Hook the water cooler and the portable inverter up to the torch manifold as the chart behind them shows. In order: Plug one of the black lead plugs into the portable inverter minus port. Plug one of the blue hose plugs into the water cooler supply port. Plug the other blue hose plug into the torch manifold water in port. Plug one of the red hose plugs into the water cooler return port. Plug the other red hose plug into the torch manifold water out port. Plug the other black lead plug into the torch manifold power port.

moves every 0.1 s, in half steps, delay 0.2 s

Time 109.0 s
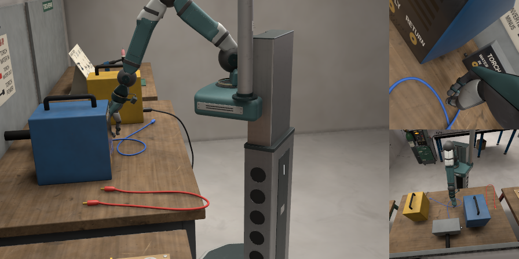C519 R420648676515598514404518479002t515539625i522555626m504556626e478511679

R530554485491512505500
R512552488496504501500
R511540482499498496500
R522522460501488492500
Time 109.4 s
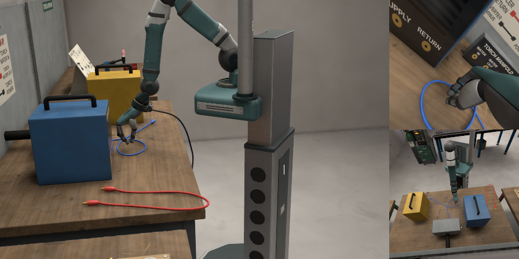C519 R431656671509600501401509494002t515539625i522555626m504555626e473516677

R531508441502482488500
R536500430502478486500
R539498425502478490500
R541500425501478494500i499500500
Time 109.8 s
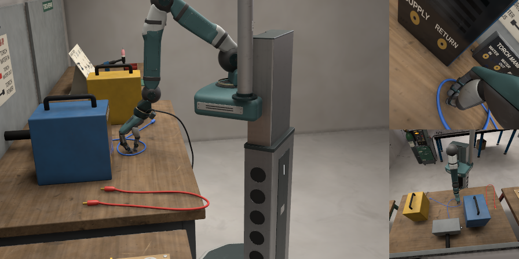C519 R437660661516599503403517484002t515539625i522555626m504555626e473517670

R541500425500478498500
R541500423500476500500
R538500421500476500500
R538500421500476498500
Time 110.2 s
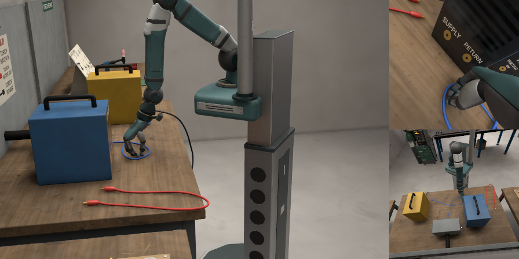C519 R444660648518598506407519470002t515539625i521555626m504555626e476517660

R541500423500476498500i501501500
R541500423498476500500
R540500421498476500500
R541500423500476500500
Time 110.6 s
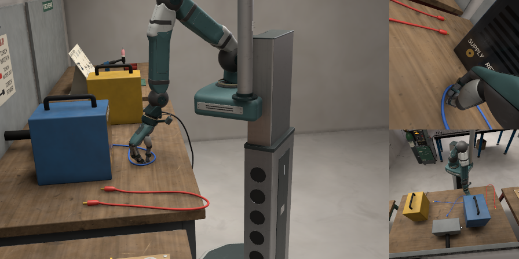C519 R452660631517598510414519452002t515539625i521555626m504555626e480517650

R539500425500478500500
R535500436500482500500
R527498451500488500500
R513488478
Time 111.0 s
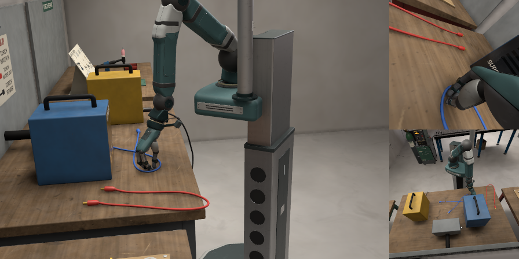C519 R459660618515598512422519440002t515539625i521555625m504555626e485517642

R502474498
R496456513500504500500
R493440517500506500500
R491426520500508500500
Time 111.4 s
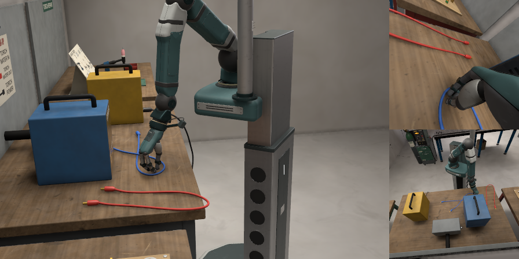C519 R460657614515598513424519437002t515539625i522556626m504555626e489513643

R489424520500508500500
R494450515
R497482507
hold
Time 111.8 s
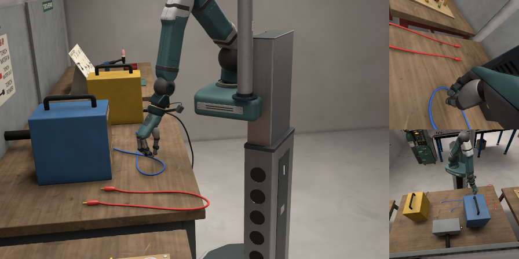C519 R459642619515598511421519441002t515539625i522556626m504556626e498503652

R498500500
R499498504t500495500i500504500m500504500
R491498522500502502500
R482498541501506504500
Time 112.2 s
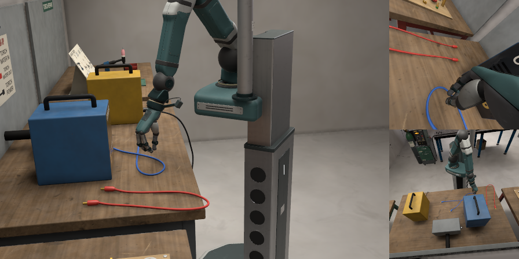C519 R458642619515598512421519441004t515538625i522557626m504556626e498503653

R470498569503510508500
R460496593503512510500
R450496609506514511500
R443494616510514511500
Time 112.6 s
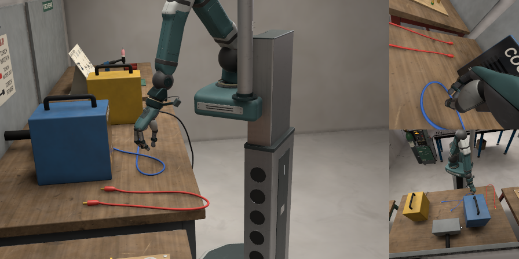C519 R453641631512599512417516447011t515534625i522560626m504559626e496502659

R437494619511512508500
R431494620513510506500
R425496615517504503500
R415496608518498499500
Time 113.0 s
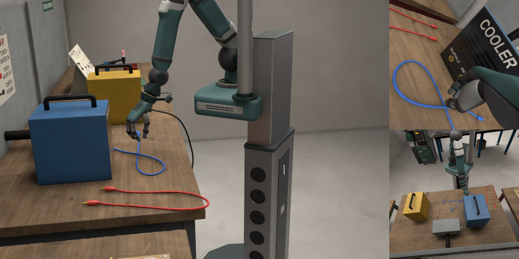C519 R443640651508598517412514455011t515534625i522560626m504559626e492502669

R406496599521492493500
R397494591521484489500
R389496580522476484500
R387502570519472481500
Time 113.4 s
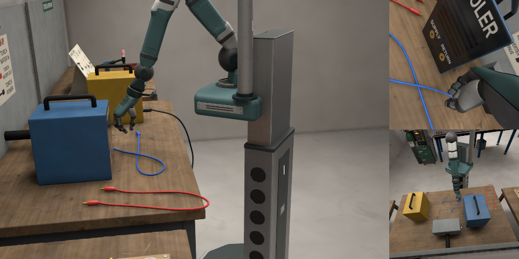C519 R425639672510595529414523455011t515534625i522560626m504559626e485506677

R395518557515472481500
R412532546512474484500
R444542529506482489500
R472542514503492495500
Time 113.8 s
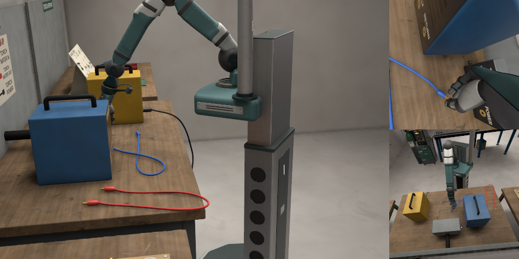C519 R404641685515589543428540443011t515534625i522560626m504559626e471518681

R493528505
R498510502500498502500
hold
R500500500500500500500
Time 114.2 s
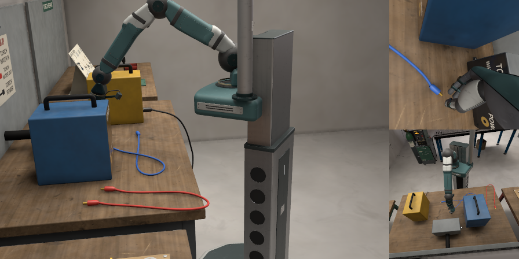C519 R398648688516587546433544440011t515534625i522560626m504559626e466524682

hold
hold
R513510490502494500500
R523524480502486498500
R527540476504482497500
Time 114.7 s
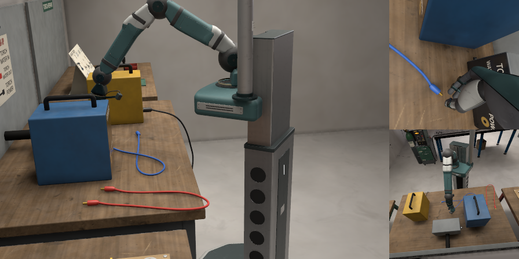C519 R400649687515587547435544438011t515534625i522560626m504559626e466524682

R525548480504484497500
R516548487502490498500
R509538493
R504522497498506500500
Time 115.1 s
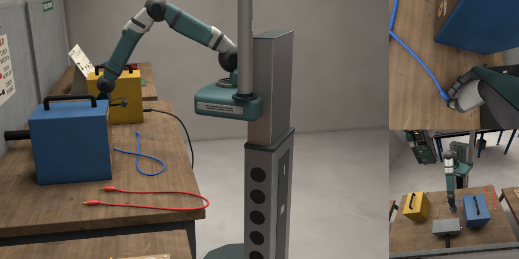C519 R403658684512586550442547433011t515534625i522560626m504559626e464527680

R502508502496516503500
R503504508493526507500t501502499
R505504509490534512500t502503499
R507502509488542516500i500503501
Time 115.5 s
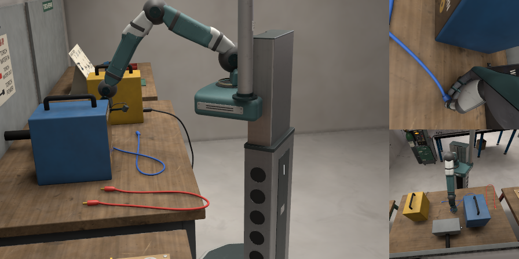C519 R404660684514587546434543438012t513532625i521557625m504559626e463528680

R508502511485544521500t503504499
R510502513484542527500i500503501
R512502510484538531500i499503501
R513502508485532533500
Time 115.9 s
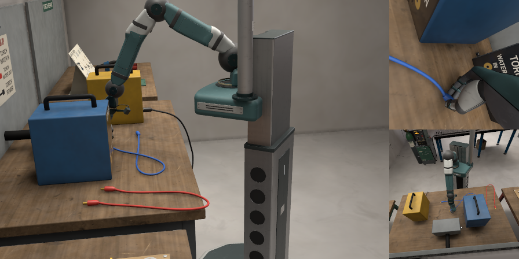C519 R405660685513593534414527457011t514533624i521559625m504560626e465526682

R511502508487526532500t503504499i500502500m501499499
R511502506486524528500i500499499
R509502507485524523500
R507502505484522513500t502502500
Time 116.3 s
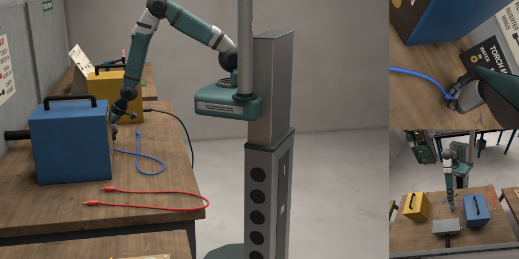C519 R407660686496598522403501476012t515534624i521561625m505561625e466524683

R505502505484520504500t501502500i500498500
R503506504490512502500t500501500i500499500m500499500
R500510502496506501500t500500499i500501500m500501500
R500512502i500501500
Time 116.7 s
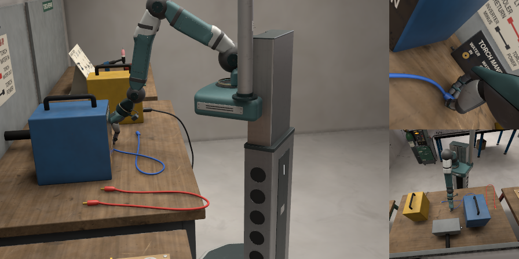C519 R407660686493599515401495487012t515533624i521560626m505560625e466525684

R500514502t501501500
Rm500498500
Ri500497499m499499499
Rt501507498i500494498m499497499
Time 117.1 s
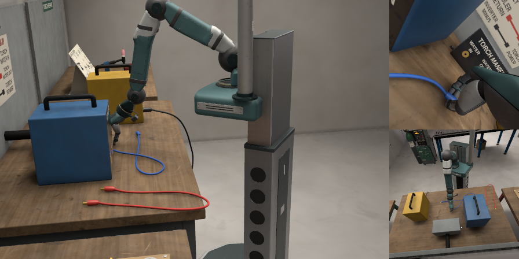C519 R407661686493599514401495487015t514532624i521561626m505563625e465526685

Rt502510497i500493498m500496499
Rt502512496i500493498m500495499
R500508500t503521492i499487495m500493497
Rt504527489i499483493m500490496
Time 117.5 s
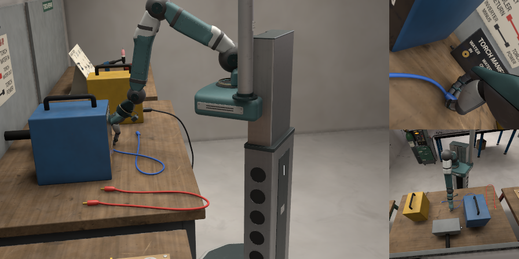C519 R407661686494599514401496487013t514533624i521560625m504562625e465526685

hold
Rt504527489m501490496
Ri499483493
hold
R500504500
R500492500
R502474500500500500500
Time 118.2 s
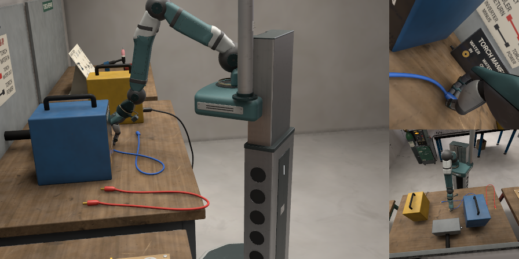C519 R408661686494599514401495487011t514534623i520559625m504562625e465526684

R508452499501498496500
R517436495501496492500
R535428489503492483500
R551424478505488477500
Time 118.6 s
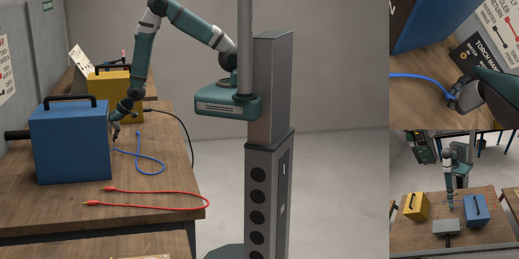C519 R409654686495599515401497486011t514534623i520559625m504562625e471518684

R569428459506480473500
R578436439508470474500
R579450421510460476500
R577464407511454478500
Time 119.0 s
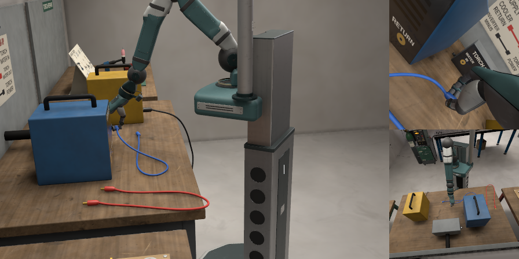C519 R421639680509598519404513475011t514534624i520559625m504561625e486504680

R571478398511450480500
R564490391511448482500
R556500388511446482500
R545508386512444484500
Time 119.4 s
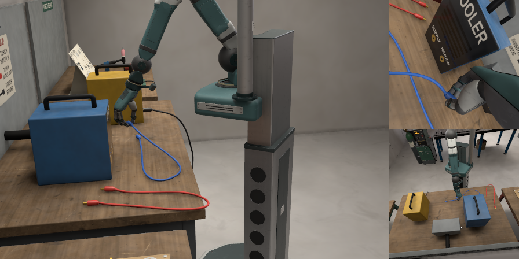C519 R436632662514594531420529448011t514534624i520559625m504561625e496499672

R537516387512444486500
R532524390512444488500
R526530395513444490500
R523536399513444490500
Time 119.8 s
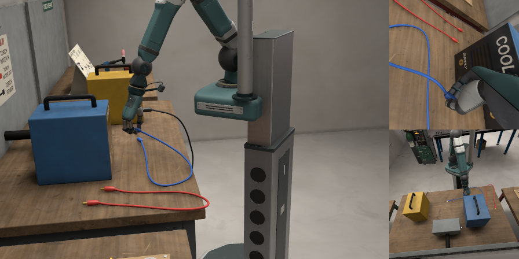C519 R444634641508590544449541424011t514534624i520559625m504561625e495502661

R518542408511444492500
R512546417509446495500
R508544432508454497500
R504540447506462499500
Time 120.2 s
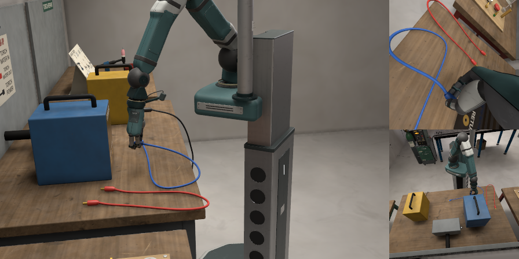C519 R447643621492585553489552415011t514534624i520559625m504561625e490510647

R502532463504470499500
R500522474502478500500
R500510486
R501504496500496500500
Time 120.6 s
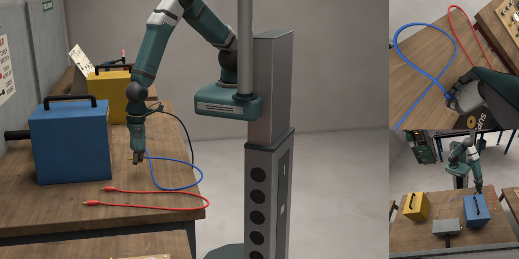C519 R446650613481583553509555417011t514534624i520559625m504561625e487516640

hold
hold
hold
hold
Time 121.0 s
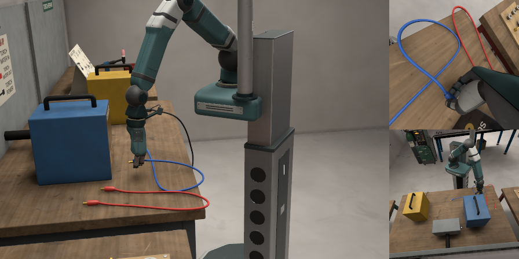C519 R446650612480583552511555417011t514534624i520559625m504561625e487517639

R484498504496504503500
R467498511495506507500
R450498516493506509500
R444496519493506509500
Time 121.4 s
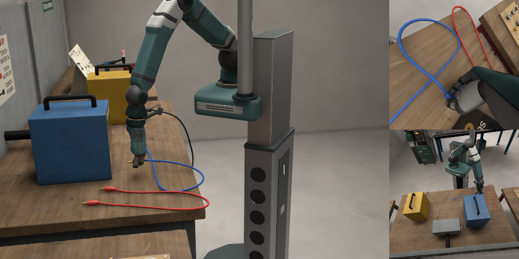C519 R444650612480583552508554416011t514534624i520559625m504561625e486517641

R449496512495506507500t502526489
R462498506497504505500
R480500501498502502500
hold
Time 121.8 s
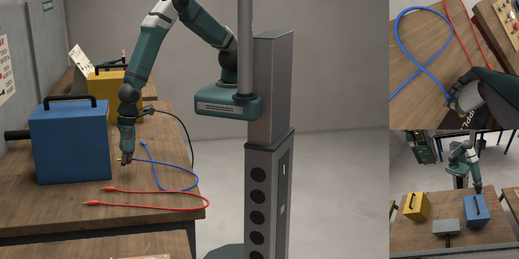C519 R434649615477584550502551414011t514534624i520559625m504561625e483518643

hold
hold
R496500501496502503500
R494500499495506507500
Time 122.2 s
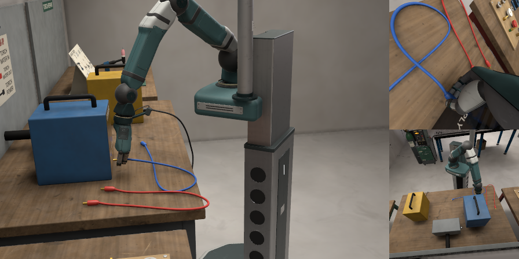C519 R432650615477584549501551414011t514534623i520559625m504561625e483518643

R494500499
R494500499498502502500
R492500499
R492498499
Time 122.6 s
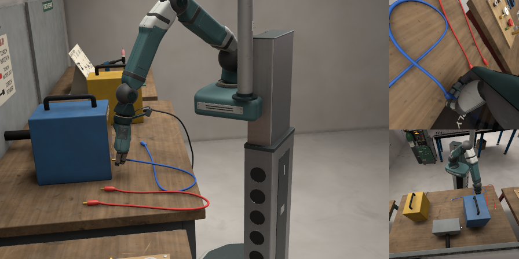C519 R431650615476584548497549413011t514534624i520559625m504561625e482518644

hold
hold
hold
R496500499
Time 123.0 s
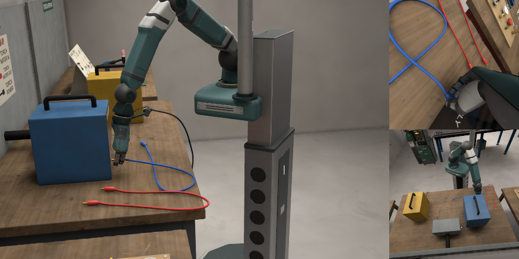C519 R430650615476584548497549413011t514534624i520559625m504561625e482519644

R494500499
R492500499
hold
R494498499
hold
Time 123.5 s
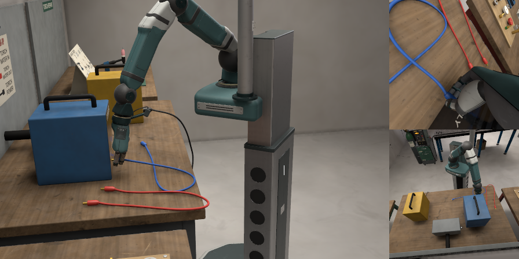C519 R430650615476584548497549413011t514534624i520559625m504561625e482519644

hold
R504498499499498504500
R512498502497496507500
R515496504
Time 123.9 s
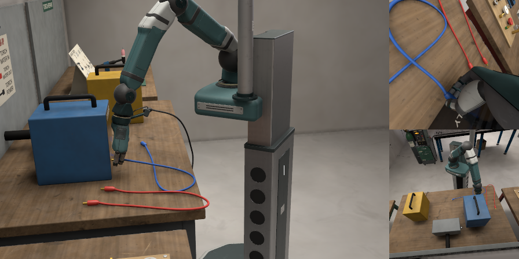C519 R430650615476584548497549413011t514534624i520559625m504561625e482519644

hold
R502496500500500500500
hold
R496498499
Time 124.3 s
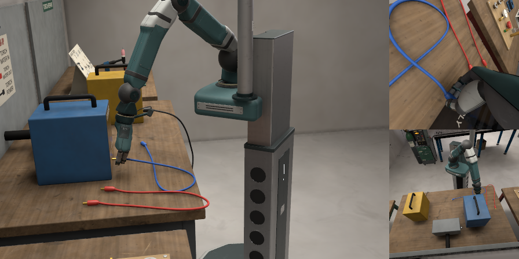C519 R431649615473584546498548412011t514534623i520559625m504561625e483517644

R494500499
R492500499
R492500499
R492500499
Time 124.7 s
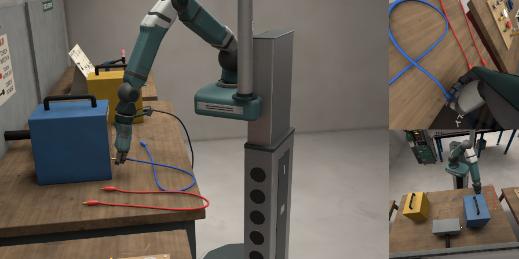C519 R431649615473584546498548412011t514534624i520559625m504561625e483517644

hold
hold
R498498498t500527488
R504500499
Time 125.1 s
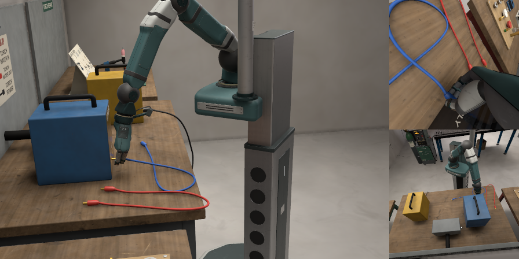C519 R431649615473584547498548412011t515534624i520559625m504561625e483518644

R506504501
R504508501
hold
R498502500
